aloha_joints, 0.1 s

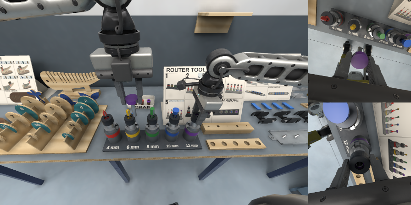R joints 102 65 -97 126 -84 90 164, 348 -239 154, 0 0 -100, 98 -22 0, 41. L joints 115 15 -86 101 -64 95 -100, 344 -4 287, 0 0 -100, -14 -99 0, 33. Torso joints 432. Base. Camera 122 -18 463, 73 -16 -66, -21 -98 0
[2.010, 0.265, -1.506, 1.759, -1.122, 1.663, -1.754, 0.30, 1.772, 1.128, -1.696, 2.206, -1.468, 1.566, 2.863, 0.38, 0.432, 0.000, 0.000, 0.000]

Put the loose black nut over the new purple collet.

[2.011, 0.265, -1.505, 1.759, -1.121, 1.664, -1.754, 0.21, 1.770, 1.128, -1.697, 2.208, -1.470, 1.564, 2.864, 0.49, 0.432, 0.000, 0.000, 0.000]
